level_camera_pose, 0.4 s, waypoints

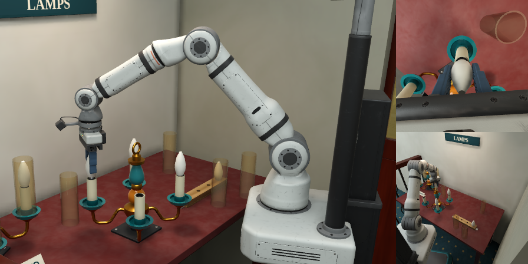R -310 578 1420, 0 100 0, -42 0 91, 34. Camera 809, 1 30 95, 100 -4 0
R422645605500600500458500591034

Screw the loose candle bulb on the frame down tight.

R422645605500600500486500599028
